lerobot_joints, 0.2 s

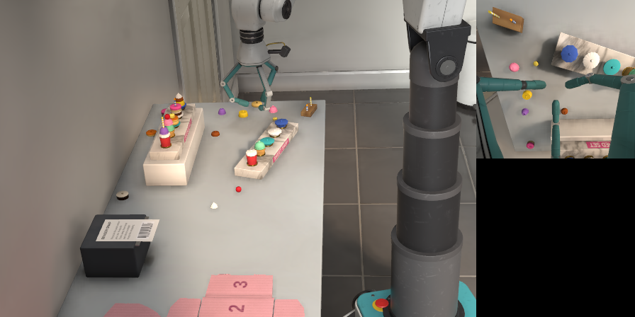R joints 33 81 -81 124 52 -58 10, 319 -402 49, 0 0 -100, 72 70 0, 40, tips 0 -26 167, 23 13 168, -23 14 167. Torso joints 492. Base. Camera 589 1445 964, -10 -87 -49, -99 15 -8
{"j1.pos": 33.0, "j2.pos": 81.3, "j3.pos": -81.1, "j4.pos": 124.4, "j5.pos": 51.9, "j6.pos": -57.7, "j7.pos": 9.7, "grip.pos": 23, "thumb_x.pos": 0.0, "thumb_y.pos": -26.4, "thumb_z.pos": 167.1, "index_x.pos": 22.7, "index_y.pos": 13.3, "index_z.pos": 167.7, "middle_x.pos": -22.6, "middle_y.pos": 13.5, "middle_z.pos": 167.1, "t1.pos": 491.6, "forward.pos": 0.0, "left.pos": 0.0, "turn_left.pos": 0.0}

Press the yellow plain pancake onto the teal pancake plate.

{"j1.pos": 31.4, "j2.pos": 85.8, "j3.pos": -81.1, "j4.pos": 117.8, "j5.pos": 57.4, "j6.pos": -50.1, "j7.pos": 1.8, "grip.pos": 23, "thumb_x.pos": 0.0, "thumb_y.pos": -26.1, "thumb_z.pos": 167.0, "index_x.pos": 22.5, "index_y.pos": 13.4, "index_z.pos": 167.3, "middle_x.pos": -22.2, "middle_y.pos": 12.9, "middle_z.pos": 167.0, "t1.pos": 491.6, "forward.pos": -0.1, "left.pos": 0.0, "turn_left.pos": 0.0}
